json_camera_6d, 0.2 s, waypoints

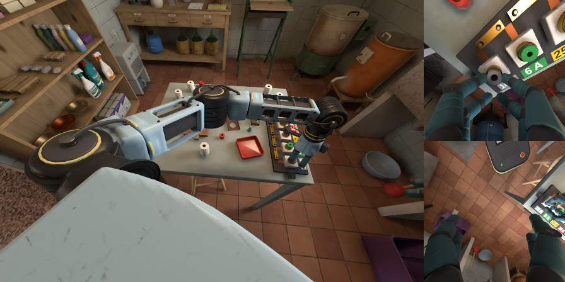R 454 142 256, 0 54 84, -54 -70 46, 112, tips 19 -66 131, 19 66 131, -19 66 131, -19 -66 131. L 330 72 535, 13 65 75, 71 -59 39, 18, tips 19 17 131, 19 -17 131, -19 -11 129, -19 12 129. Base. Head 35 57. Camera 548, 0 -54 -84
{"right": {"position": [0.454, 0.142, 0.256], "rotation": [-0.840, 0.457, -0.294, -0.543, -0.703, 0.458], "gripper": 0.112, "thumb": [0.019, -0.066, 0.131], "index": [0.019, 0.066, 0.131], "middle": [-0.019, 0.066, 0.131], "ring": [-0.019, -0.066, 0.131]}, "left": {"position": [0.330, 0.072, 0.535], "rotation": [-0.695, -0.479, 0.536, 0.707, -0.590, 0.389], "gripper": 0.018, "thumb": [0.019, 0.017, 0.131], "index": [0.019, -0.017, 0.131], "middle": [-0.019, -0.011, 0.129], "ring": [-0.019, 0.012, 0.129]}, "base": [0.000, 0.000, 0.000], "head": [0.610, 0.995]}

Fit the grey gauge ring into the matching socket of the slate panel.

{"right": {"position": [0.455, 0.141, 0.257], "rotation": [-0.836, 0.461, -0.298, -0.549, -0.704, 0.452], "gripper": 0.112, "thumb": [0.019, -0.066, 0.131], "index": [0.019, 0.066, 0.131], "middle": [-0.019, 0.066, 0.131], "ring": [-0.019, -0.066, 0.131]}, "left": {"position": [0.333, 0.078, 0.539], "rotation": [-0.706, -0.563, 0.429, 0.707, -0.595, 0.382], "gripper": 0.003, "thumb": [0.019, 0.011, 0.130], "index": [0.019, -0.009, 0.128], "middle": [-0.019, -0.009, 0.128], "ring": [-0.019, 0.011, 0.129]}, "base": [0.000, 0.000, 0.000], "head": [0.610, 0.995]}
